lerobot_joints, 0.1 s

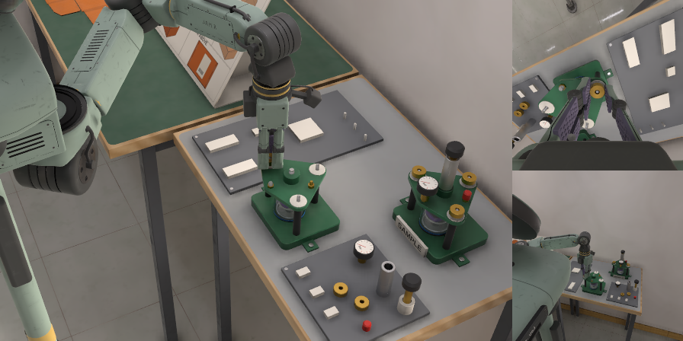R joints -48 104 68 122 -114 -100 127, 579 -106 118, 0 0 -100, 45 89 0, 23. Torso joints 591. Base. Camera 64 -927 1005, 37 62 -69, 86 -50 1
{"j1.pos": -47.8, "j2.pos": 104.2, "j3.pos": 67.5, "j4.pos": 122.1, "j5.pos": -114.3, "j6.pos": -100.4, "j7.pos": 127.1, "grip.pos": 19, "t1.pos": 591.5, "forward.pos": 0.0, "left.pos": 0.0, "turn_left.pos": 0.0}

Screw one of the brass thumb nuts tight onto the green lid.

{"j1.pos": -47.5, "j2.pos": 102.8, "j3.pos": 66.8, "j4.pos": 122.2, "j5.pos": -113.7, "j6.pos": -101.7, "j7.pos": 132.6, "grip.pos": 11, "t1.pos": 591.5, "forward.pos": 0.1, "left.pos": 0.0, "turn_left.pos": 0.0}
